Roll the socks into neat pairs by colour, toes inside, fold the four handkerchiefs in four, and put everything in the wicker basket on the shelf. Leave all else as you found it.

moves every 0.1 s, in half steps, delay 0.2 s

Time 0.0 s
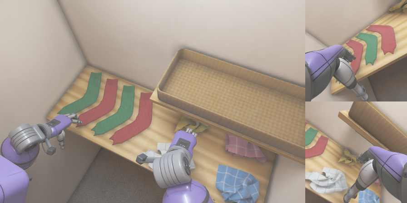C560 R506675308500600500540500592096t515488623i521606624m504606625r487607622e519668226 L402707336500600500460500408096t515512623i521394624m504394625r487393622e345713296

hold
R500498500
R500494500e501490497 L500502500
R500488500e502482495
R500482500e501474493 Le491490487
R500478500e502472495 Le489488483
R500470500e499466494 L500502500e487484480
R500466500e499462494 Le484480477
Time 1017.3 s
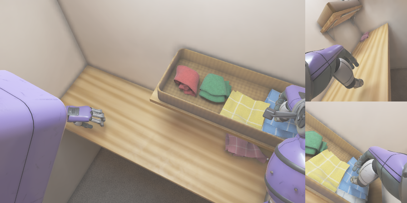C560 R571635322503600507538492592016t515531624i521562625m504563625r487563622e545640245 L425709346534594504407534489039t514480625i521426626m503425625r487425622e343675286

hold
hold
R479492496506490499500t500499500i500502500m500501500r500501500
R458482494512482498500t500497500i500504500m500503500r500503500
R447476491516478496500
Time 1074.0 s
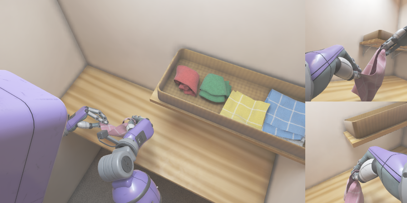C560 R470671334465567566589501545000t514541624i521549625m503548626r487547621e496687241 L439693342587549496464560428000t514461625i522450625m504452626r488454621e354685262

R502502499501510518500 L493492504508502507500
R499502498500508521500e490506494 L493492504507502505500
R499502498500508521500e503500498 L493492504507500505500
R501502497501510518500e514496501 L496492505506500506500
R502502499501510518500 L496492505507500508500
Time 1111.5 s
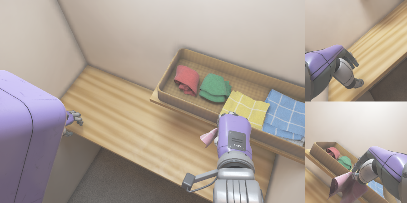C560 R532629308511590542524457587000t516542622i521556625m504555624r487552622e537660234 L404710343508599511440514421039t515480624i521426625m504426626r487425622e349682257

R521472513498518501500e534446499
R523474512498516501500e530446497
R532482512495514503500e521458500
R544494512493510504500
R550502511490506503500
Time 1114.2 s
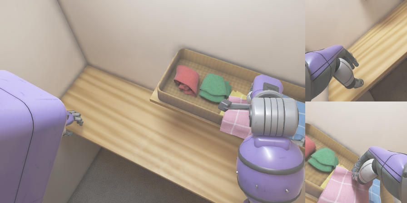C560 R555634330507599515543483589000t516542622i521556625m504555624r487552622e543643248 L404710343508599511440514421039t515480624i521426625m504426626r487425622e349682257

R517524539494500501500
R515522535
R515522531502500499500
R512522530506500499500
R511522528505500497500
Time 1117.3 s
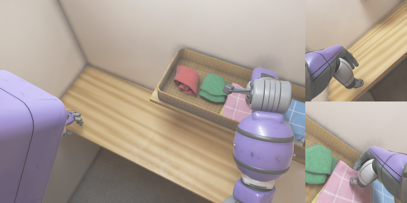C560 R561647344505599510544489589020t515529624i521564625m504564625r487565622e539643257 L404710343508599511440514421039t515480624i521426625m504426626r487425622e349682257

R497468495t500499500
R487470482498498501500
R476470465500496500500t500501500i500499500m500499500r500499500
R471472457
R470472455502496499500i500501500
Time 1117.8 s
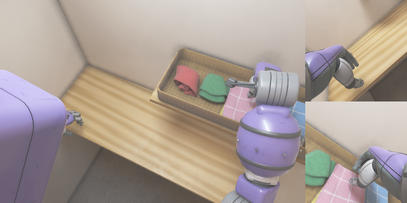C560 R560639342504600508543491590023t515528624i521566625m504566625r487566622e539639258 L404710343508599511440514421039t515480624i521426625m504426626r487425622e349682257

R471472457502496499500i500499500
R472474458500496500500
R481484474
hold
hold
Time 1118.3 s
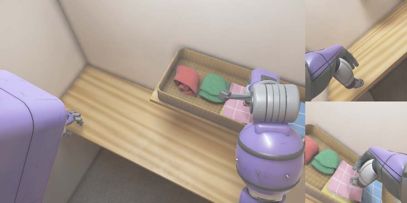C560 R552632332505599510540489591021t515529624i521565625m504565625r487565622e542640253 L404710343508599511440514421039t515480624i521426625m504426626r487425622e349682257

hold
R500500500
Re491510512
R500498500e480520525
Re471526535
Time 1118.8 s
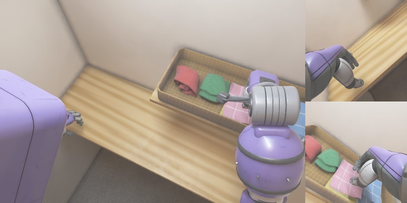C560 R551632330504599509540490591021t515529624i521565625m504565625r487565622e541641253 L404710343508599511440514421039t515480624i521426625m504426626r487425622e349682257

hold
Re488510511
hold
hold
hold
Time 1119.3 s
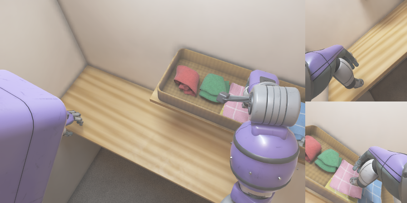C560 R551631330504599509540490591021t515529624i521565625m504565625r487565622e537644258 L404710343508599511440514421039t515480624i521426625m504426626r487425622e349682257

R492492486506490499500t500499500i500502500m500501500r500502500e511504478 L502498499502502499500t500503500i500498500m500498500r500498500
R484482472514482497500t500497500i500503500m500503500r500503500e521504456 L504494495503502496500t500502500
R482478464516478496500i500503500e528502443 L503492494504502495500t500505500i500496500m500495500r500496500
R480478465516476496500i500502500e526500444 L504492495505502497500t500502500i500498500m500498500r500498500
R479478466516476496500t500497500i500503500m500503500r500503500e516506452 L504492495505504497500t500505500i500495500m500495500r500495500
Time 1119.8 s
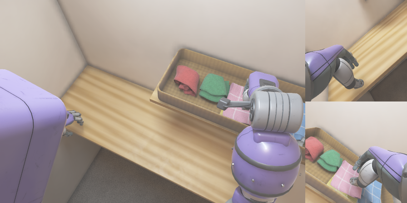C560 R549629327505599516532483593024t515527624i521567625m504567625r487568622e541645251 L404709343510599512439515422043t515482624i521424625m504424626r487424622e348682256

R477480467516476496500 L506492494504504495500t500502500i500498500m500499500r500498500
R462496464515476498500t500495500i500504500m500504500r500504500 L504492495t500506500i500494500m500494500r500494500
R444514462513476499500t500498500i500502500m500502500r500502500 L504494495503502496500t500502500i500498500m500499500r500498500
R435520461512478500500t500495500i500505500m500505500r500505500 L504494495505504497500t500506500i500494500m500494500r500494500
R432522460512478500500t500498500i500502500m500502500r500502500 L504494495505504497500t500502500i500499500m500498500r500498500
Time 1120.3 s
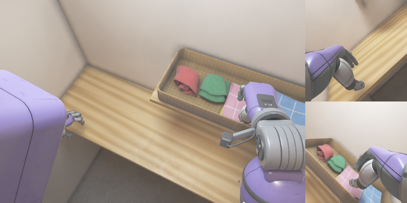C560 R543625320504596529513471595032t515524624i521570625m504570625r487571622e542648242 L406707341513598515438520424052t515487624i521420625m504420626r487419622e348681254

R433522462512478500500t500494500i500506500m500506500r500505500 L504492495504502495500t500506500i500494500m500493500r500494500
R435526466512478500500t500498500i500502500m500502500r500501500 L506492494503502496500t500502500i500498500m500498500r500498500
R448540472507484501500t500493500i500507500m500506500r500507500e465554471 L506492494503504498500t500507500i500493500m500494500r500494500
R464558481504490503500t500498500i500501500m500501500r500502500 L504492495505504497500t500503500i500498500m500498500r500498500
R474566487503494501500t500493500i500506500m500506500r500507500 L504494495504502495500t500507500i500494500m500494500r500494500
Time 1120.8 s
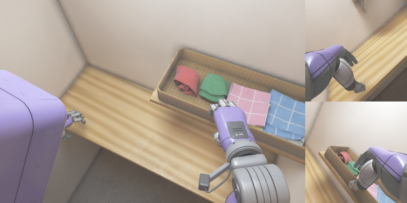C560 R526631310498592540495460592043t515518624i521576625m504577626r487576622e538660233 L407705340517597518437525426065t515493624i521413626m504413626r487412622e347680252

R475568489503494501500t500498500i500501500m500501500r500501500 L504494495504502495500t500503500i500498500m500497500r500497500
R475566489t500493500i500507500m500507500r500507500 L504492495503504496500t500506500i500494500m500494500r500494500
R475568489501496502500t500499500i500502500m500502500r500501500 L504492495503504498500t500503500i500497500m500497500r500497500
R474568487502494499500t501494500i500507500m500507500r500507500e440544454 L505492497505502497500t500506500i500494500m500494500r500494500
R477566488502494499500t501498500i500501500m500502500r500501500 L504494495504502495500t500503500i500497500m500497500r500497500
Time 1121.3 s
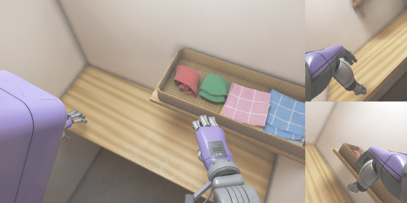C560 R518646306495590543490457590054t514512624i521581625m504581626r487582622e526674222 L408703339520596521435529429078t515500625i521407626m504407626r487406622e346679250

R478566489t500493500i500507500m500507500r500507500 L504494495504504495500t500505500i500495500m500494500r500494500
R482562492500498500500t500498500i500501500m500502500r500502500 L504494495
R483562494500498500500t500493500i500507500m500507500r500507500 L506492494503504498500t501505499i500495499m500495499r501495500
R485562494500496500500t500497500i500502500m500502500r500502500 L506492494504502495500
R485562494t500492500i500508500m500507500r501507499e452516467 L504492495504502495500t501504499i500496499m500495500r500496500
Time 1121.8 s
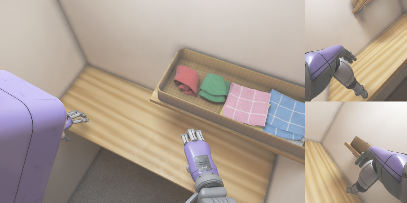C560 R512665303493590544486456589068t515505624i521589626m504589626r487589622e509683208 L410701338523594524434534432094t514508624i521399626m504399626r487398622e345678249

R483560494t500497500i500503500m500502500r501503499e453514469 L503494496503502496500t500503499i500497499
R483562494498498501500t500493500i500507500m500507500r500508500e453510469
R484558493t500490499i500507500m500511500r500511500 L502498499502502499500
R491538496500498500500t500490498i500508499m500511499
Ri500506498m500507499r500506500
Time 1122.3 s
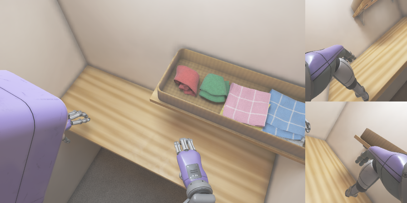C560 R508679302492590543484456588082t515498625i521596626m504595626r488596621e499686201 L411700337527593526434537434096t515512623i521396625m504393626r487394622e344677248

hold
Rm500501500r500501500
Rt500499500
hold
hold
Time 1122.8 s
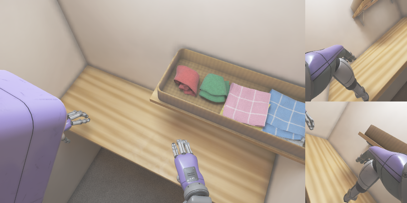C560 R507684302492590543484456588096t515488623i521601626m504606625r488607622e496686199 L411700337527593526434538435096t515512623i521397625m504393626r487394622e344677248

hold
hold
hold
hold
hold
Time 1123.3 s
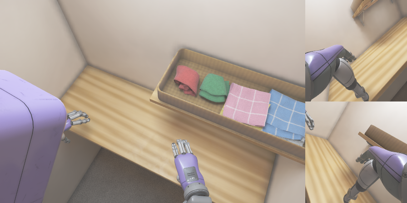C560 R507683302492590543484456588096t515488623i521601626m504606625r488607622e496686199 L411700337527593526434538435096t515512623i521397625m504393626r487394622e344677248

hold
hold
hold
hold
hold
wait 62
done
